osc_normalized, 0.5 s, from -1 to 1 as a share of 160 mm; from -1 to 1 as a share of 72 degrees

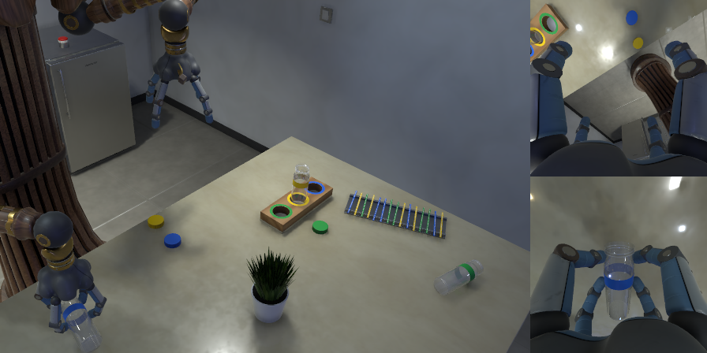R 755 -527 72, -1 0 -100, 93 36 -1, 64, tips 0 -41 177, 41 3 177, 6 43 177, -43 -5 177. L 695 25 399, 0 0 -100, 0 -100 0, 195, tips 0 110 179, 110 0 179, 0 -110 179, -110 0 179. Base. Camera 1527 -1055 1123, -36 73 -58, 88 47 6

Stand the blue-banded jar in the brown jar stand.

[-0.002, 0.004, 0.197, 0.000, 0.000, 0.000, 0.50, 0.000, 0.000, 0.000, 0.000, -0.016, 0.000, -0.012, 0.000, 0.000, 0.005, 0.015, -0.005, -0.001, 0.000, 0.000, 0.000, 0.000, 0.000, -1.00, 0.000, 0.000, 0.000, 0.000, 0.000, 0.000, 0.000, 0.000, 0.000, 0.000, 0.000, 0.000, 0.000, 0.000, 0.000]
